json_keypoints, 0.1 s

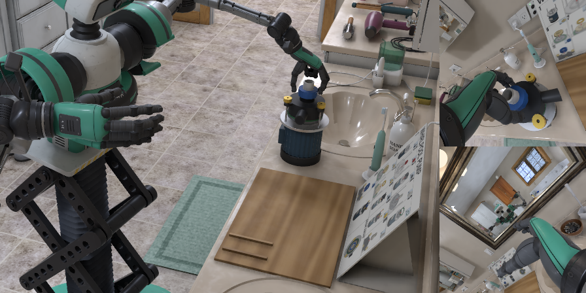R 426 -334 585, 31 95 -4, 95 -31 6, 96, tips 15 -12 123, 21 106 124, 4 106 125, -13 107 122, -28 104 102. L 401 570 244, -1 0 -100, -87 -50 1, 65, tips 16 -7 124, 24 -87 126, 6 -86 125, -10 -40 65, -21 -38 58. Base. Camera 1015 -1106 1077, -41 75 -51, 87 50 4
{"right": {"points": [388.7, -448.0, 589.8, 370.6, -316.2, 581.1, 480.8, -351.7, 588.5], "thumb": [15.0, -12.0, 123.1], "index": [21.1, 105.6, 124.2], "middle": [3.9, 106.3, 125.3], "ring": [-12.5, 106.7, 121.6], "little": [-28.1, 104.4, 102.2]}, "left": {"points": [402.4, 569.9, 363.5, 364.2, 549.0, 243.9, 437.7, 591.1, 243.1], "thumb": [15.5, -6.9, 124.3], "index": [23.5, -86.8, 125.6], "middle": [5.9, -86.5, 125.3], "ring": [-9.8, -40.1, 64.8], "little": [-21.0, -38.4, 58.1]}, "base": [0.0, 0.0, 0.000]}

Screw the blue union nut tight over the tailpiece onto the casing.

{"right": {"points": [388.8, -447.8, 590.0, 370.7, -316.1, 581.3, 480.9, -351.5, 588.6]}, "left": {"points": [403.7, 568.8, 364.3, 379.6, 533.6, 244.4, 425.7, 604.4, 244.2], "thumb": [15.7, -6.6, 124.3], "index": [23.5, -86.6, 125.6], "middle": [5.9, -86.9, 125.7], "ring": [-9.8, -40.3, 65.4], "little": [-21.0, -38.6, 58.6]}, "base": [-0.1, 0.0, 0.000]}
